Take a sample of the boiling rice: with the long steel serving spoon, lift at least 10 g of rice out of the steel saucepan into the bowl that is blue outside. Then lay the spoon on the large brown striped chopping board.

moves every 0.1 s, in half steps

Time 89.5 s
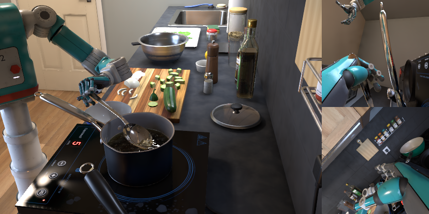C527 R396526423571489570571513431063t510492581i514569582m503570583r492570580l481569568e327570423 L451582427492554416568565536000t510449572i512478577m501487571r493471536l485472534e445585507

L483478522496502498500
L486482520496500498500
L488490519494500494500
L489500516489500490500
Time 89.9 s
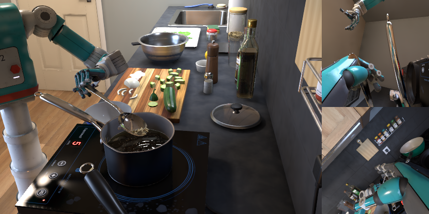C527 R396526423571490570571513431063t510492581i514569582m503570583r492570580l481569568e327570423 L448578431493552415569564534000t510449572i512478577m501487571r493471536l485472534e445585512

L491510515484500486500
L491516512483500484500
L494512509488500488500
L494504506493500493500i495509493
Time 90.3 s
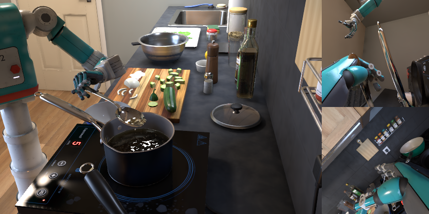C527 R396526423571490570571513431063t510492581i514569582m503570583r492570580l481569568e327570423 L447581433498544410575560528000t510449572i512478577m501487571r493471536l485472534e442589514

L498500504
hold
Li494510492
hold
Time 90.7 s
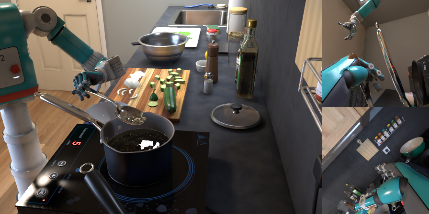C527 R396526423571489570571513431063t510492581i514569582m503570583r492570580l481569568e327570423 L447581433498543410576560527000t510449572i512477578m501487571r493471536l485472534e442589515

hold
hold
hold
hold
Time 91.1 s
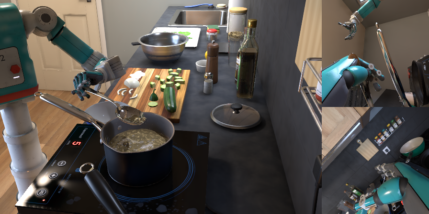C527 R396526423571490570571513431063t510492581i514569582m503570583r492570580l481569568e327570423 L447581433498543410576560527000t510449572i512477578m501487571r493471536l485472534e442589515

hold
hold
hold
hold
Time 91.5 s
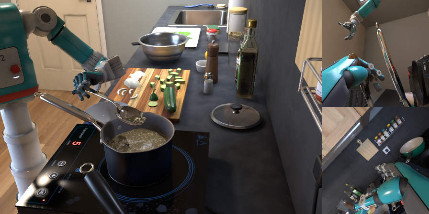C527 R396526423571490570571513431063t510492581i514569582m503570583r492570580l481569568e327570423 L447581433498543410576560527000t510449572i512477578m501487571r493471536l485472534e442589515

hold
Li494510492
hold
hold
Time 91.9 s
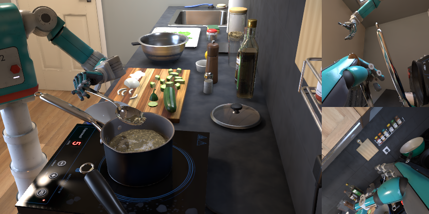C527 R396526423571490570571513431063t510492581i514569582m503570583r492570580l481569568e327570423 L447581433498543410576560527000t510449572i512477578m501487571r493471536l485472534e442589515

hold
hold
hold
hold
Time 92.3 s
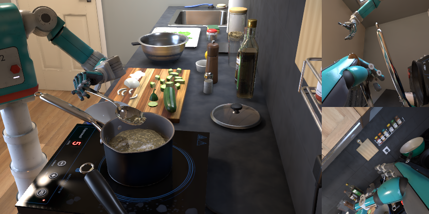C527 R396526423571490570571513431063t510492581i514569582m503570583r492570580l481569568e327570423 L447581433498543410576560527000t510449572i512477578m501487571r493471536l485472534e442589515

hold
hold
hold
hold
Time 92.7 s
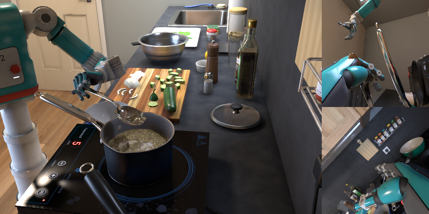C527 R396526423571490570571513431063t510492581i514569582m503570583r492570580l481569568e327570423 L447581433498543410576560527000t510449572i512477578m501487571r493471536l485472534e442589515

hold
hold
hold
hold
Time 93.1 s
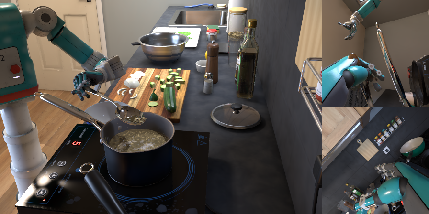C527 R396526423571490570571513431063t510492581i514569582m503570583r492570580l481569568e327570423 L447581433498543410576560527000t510449572i512477578m501487571r493471536l485472534e442589515

hold
hold
hold
hold
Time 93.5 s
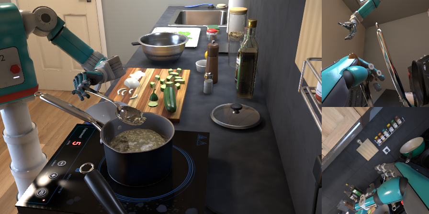C527 R396526423571490570571513431063t510492581i514569582m503570583r492570580l481569568e327570423 L447581433498543410576560527000t510449572i512477578m501487571r493471536l485472534e442589515

hold
hold
hold
hold
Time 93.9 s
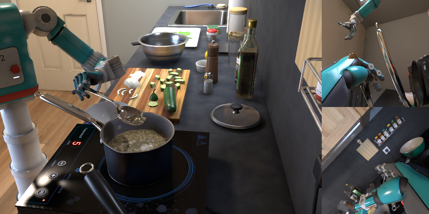C527 R396526423571490570571513431063t510492581i514569582m503570583r492570580l481569568e327570423 L447581433498543410576560527000t510449572i512477578m501487571r493471536l485472534e442589515

hold
L498500513495502496500
L498502524491504494500
L500504542489504490500
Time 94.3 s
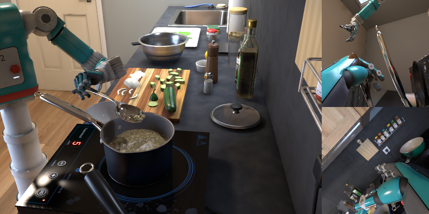C527 R396526423571489570571513431063t510492581i514569582m503570583r492570580l481569568e327570423 L447581435498540408577559524000t510449572i512477578m501487571r493471536l485472534e441590516

L497504560487506487500
L489502577489508490500
L479502588495508496500e483498571
L471502595500508500500
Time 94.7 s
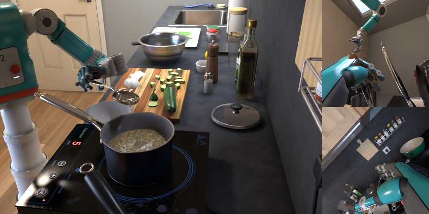C527 R396526423571490570571513431063t510492581i514569582m503570583r492570580l481569568e327570423 L445582451496534406582555516000t510449572i512477578m501487571r493471536l485472534e438591529

L468502597502508503500
L467510595504508502500
L466522594504506502500
L464532590504504502500
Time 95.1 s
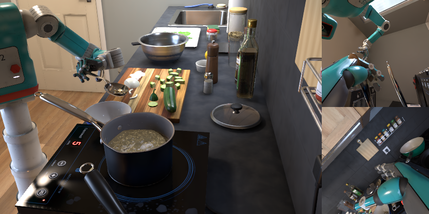C527 R396526423571490570571513431063t510492581i514569582m503570583r492570580l481569568e327570423 L438585471490536407581556514000t510449572i512477578m501487571r493471536l485472534e428590546

L464538590504504502500e433492555
L464540590504504502500e434484550
L464540590505504504500
L463540588505504504500
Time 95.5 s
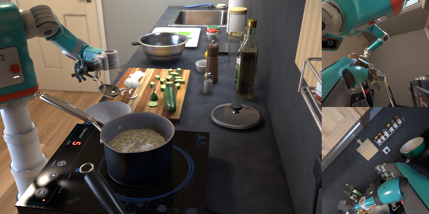C527 R396526423571490570571513431063t510492581i514569582m503570583r492570580l481569568e327570423 L431593491487539409580558513000t510449572i512477578m501487571r493471536l485472534e412587557

L463536586506502506500
L469514568516502514500e452484518
L475488548526500524500e468484513
L487458522538498535500e486488508
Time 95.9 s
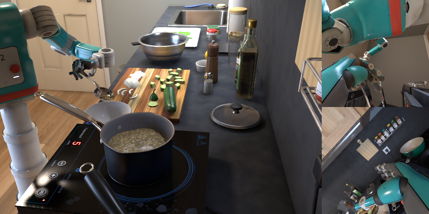C527 R396526423571490570571513431063t510492581i514569582m503570583r492570580l481569568e328570423 L424597505482548414574564520000t510449572i512477578m501487571r493471536l485472534e402583561

L501434497548498544500e513492506
L513422476550494547500e542498500
L522422459551490549500e564502494
L529426445550486551500e588488491
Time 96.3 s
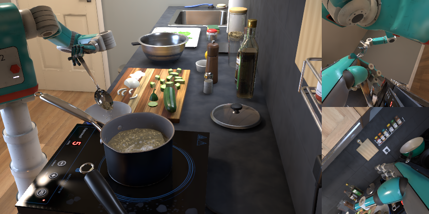C527 R396526423571489570571513431063t510492581i514569582m503570583r492570580l481569568e328570423 L426582501465567435549572549000t510449572i512478578m501487571r493471536l485472534e409582562

L538432432548482552500e604472486
L545442424546478549500e610458477
L549452419544474546500
L545464424538474540500
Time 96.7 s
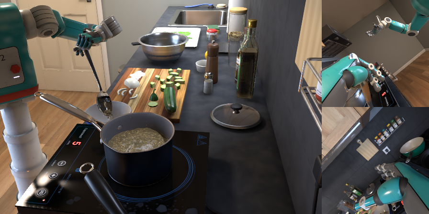C527 R396526423571490570571513431063t510492581i514569582m503570583r492570580l481569568e327570423 L436569486448571453514561578000t510449572i512478578m501487571r493471536l485472534e432573557

L539476434532476530500
L528488457520482518500
L514494480511490510500
L503498493
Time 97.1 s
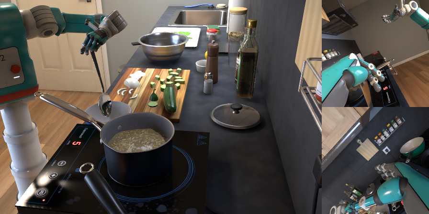C527 R396526423571490570571513431063t510492581i514569582m503570583r492570580l481569568e327570423 L442566475442570459495548588000t510449572i512478577m501487571r493471536l485472534e442564552

L500498500500498500500
hold
L497500502
L497500502500500500500
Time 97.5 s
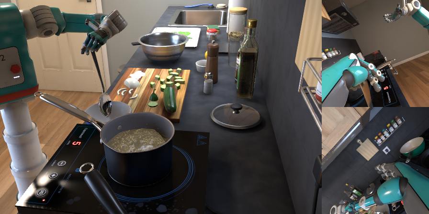C527 R396526423571490570571513431063t510492581i514569582m503570583r492570580l481569568e327570423 L442566475442570458494548588000t510449572i512478577m501487571r493471536l485472534e442564552

hold
hold
hold
hold
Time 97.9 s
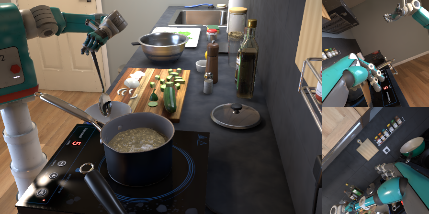C527 R396526423571490570571513431063t510492581i514569582m503570583r492570580l481569568e327570423 L442566475442570458494547588000t510449572i512478577m501487571r493471536l485472534e442564552

L496498500
hold
hold
hold
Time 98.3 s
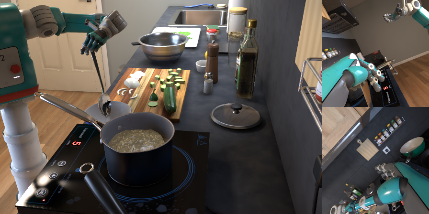C527 R396526423571490570571513431063t510492581i514569582m503570583r492570580l481569568e327570423 L442566475442570458494547588000t510449572i512478577m501487571r493471536l485472534e442564552

hold
Li495509493
hold
hold
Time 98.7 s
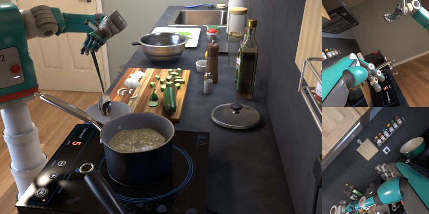C527 R396526423571490570571513431063t510492581i514569582m503570583r492570580l481569568e327570423 L442566475442570458494547588000t510449572i512477578m501487571r493471536l485472534e442564552

L490500511494504494500i494510492
L480500524486508485500
L467504546473518472500e461540521
L456512567458528458500e441560522
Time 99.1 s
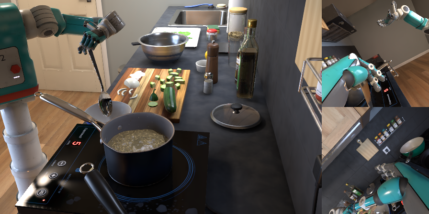C527 R396526423571490570571513431063t510492581i514569582m503570583r492570580l481569568e327570423 L438566480447571455506557582000t510449572i512477578m501487571r493471536l485472534e437569555

L458520565449530447500e432570516
L465526550447526441500e439566500
L477530516446520439500e458556486
L490530480447512441500
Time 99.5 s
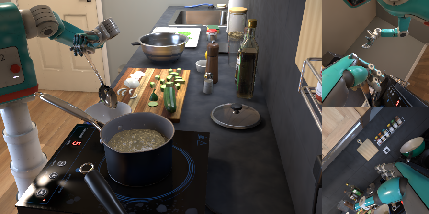C527 R396526423571490570571513431063t510492581i514569582m503570583r492570580l481569568e327570423 L432572489467568435547572551000t510449572i512477578m501487571r493471536l485472534e424583556

L503520447456502447500
L511510423465496458500
L520496406476494472500
L524482394489490486500
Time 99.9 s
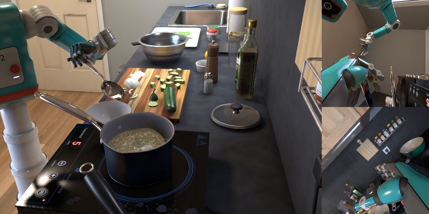C527 R396526423571490570571513431063t510492581i514569582m503570583r492570580l481569568e327570423 L435574473486556418568565533000t510449572i512477578m501487571r493471536l485472534e430589546

L528474392497486495500
L529472398501486502500
L527474411507488507500
L526476421513490513500
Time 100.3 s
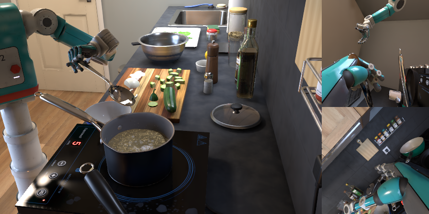C527 R396526423571490570571513431063t510492581i514569582m503570583r492570580l481569568e327570423 L441569450493556418565565539000t510449572i512477578m501487571r493471536l485472534e445583531

L526478431517492516500
L526480439516492518500
L521484454514492515500
L513490471508496509500
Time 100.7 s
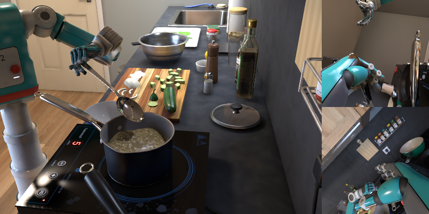C527 R396526423571490570571513431063t510492581i514569582m503570583r492570580l481569568e327570423 L446566437490565425555567550000t510449572i512477578m501487571r493471536l485472534e450578517

L506494487503498505500
L501496497
hold
hold
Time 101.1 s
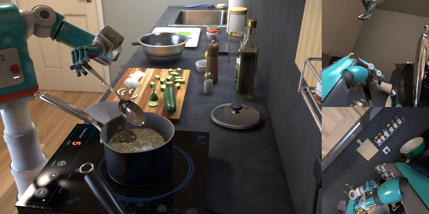C527 R396526423571490570571513431063t510492581i514569582m503570583r492570580l481569568e327570423 L447565435489566426553567552000t510449572i512477578m501487571r493471536l485472534e450578514

hold
hold
L499500503
hold
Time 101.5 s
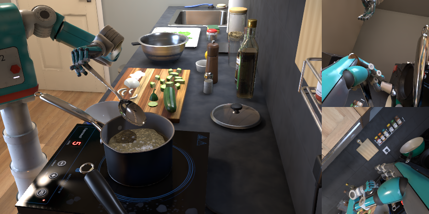C527 R396526423571490570571513431063t510492581i514569582m503570583r492570580l481569568e327570423 L447565435489566426553567552000t510449572i512477578m501487571r493471536l485472534e450578514

L499498503
hold
L499498503499500498500
hold
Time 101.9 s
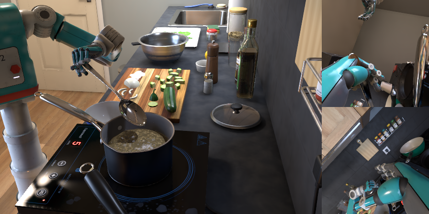C527 R396526423571490570571513431063t510492581i514569582m503570583r492570580l481569568e327570423 L448565435489566425553567552000t510449572i512477578m501487571r493471536l485472534e450578514

hold
hold
Li494509493
hold
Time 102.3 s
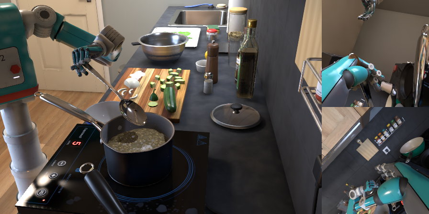C527 R396526423571490570571513431063t510492581i514569582m503570583r492570580l481569568e327570423 L448565435489566425553567552000t510449572i512477578m501487571r493471536l485472534e450578514

hold
hold
hold
hold
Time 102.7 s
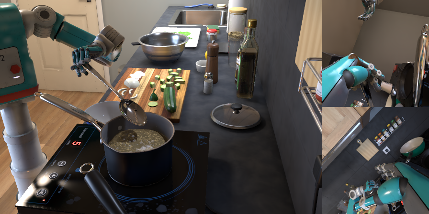C527 R396526423571490570571513431063t510492581i514569582m503570583r492570580l481569568e327570423 L448565435489566425553567552000t510449572i513476578m501487571r493471536l485472534e450578514

hold
hold
hold
hold
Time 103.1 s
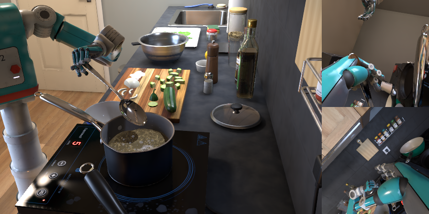C527 R396526423571490570571513431063t510492581i514569582m503570583r492570580l481569568e327570423 L448565435489566425553567552000t510449572i513477578m501487571r493471536l485472534e450578514

hold
hold
Li494510492
hold
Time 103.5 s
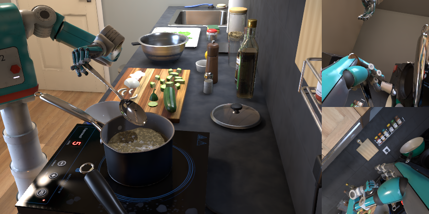C527 R396526423571490570571513431063t510492581i514569582m503570583r492570580l481569568e327570423 L448565435489566425553567552000t510449572i513477578m501487571r493471536l485472534e450578514

hold
hold
hold
hold
